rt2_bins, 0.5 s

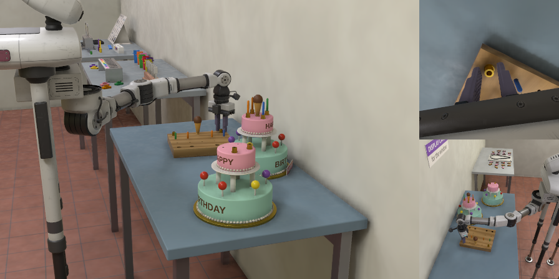R 839 334 53, 0 0 -100, 56 -83 0, 27. Base. Camera 147 -1759 709, 28 91 -30, 96 -29 0

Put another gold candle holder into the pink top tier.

0 128 128 128 128 128 128 236 128 128 128
